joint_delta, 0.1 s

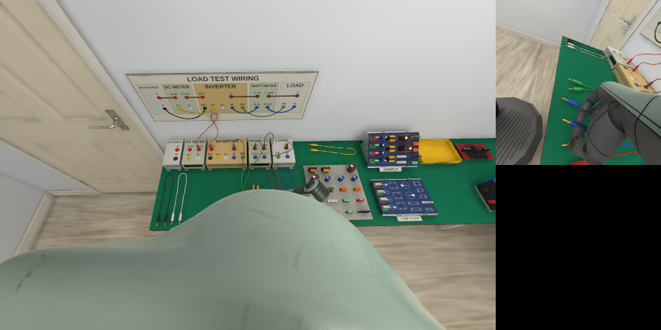R joints 26 -3 97 29 -111 -98, 358 -51 59, -19 -8 -98, 14 99 -10, 0, tips 23 44 128, 26 67 131, 8 54 75, -14 52 67. Torso joints 800. Base. Head 15 61. Camera 93 17 961, 46 12 -88, 26 -97 0

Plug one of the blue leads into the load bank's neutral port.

R540479605514486478500t501516492i502485489m500499500r500499500 B500500500 E501500
